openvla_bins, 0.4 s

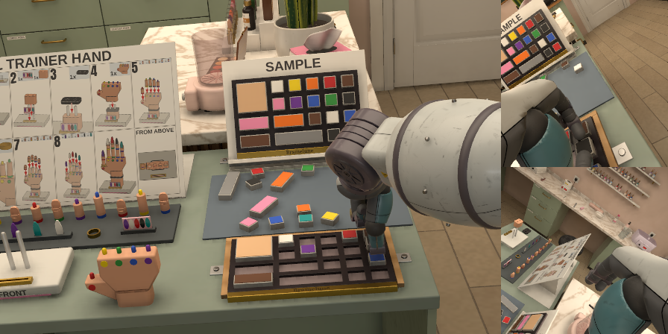R 56 -494 1326, 10 89 45, -99 10 2, 119, tips 21 -14 152, 30 130 154, 6 130 155. L 194 119 1161, 11 89 45, 3 45 -89, 8, tips 24 -36 133, 26 -75 136, 9 -55 84. Camera 628, -10 -89 -45

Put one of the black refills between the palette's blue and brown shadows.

128 128 128 128 128 128 255 128 128 128 128 128 128 128 128 128 129 131 130 129 130 125 13 128 130 129 128 127 129 128 128 128
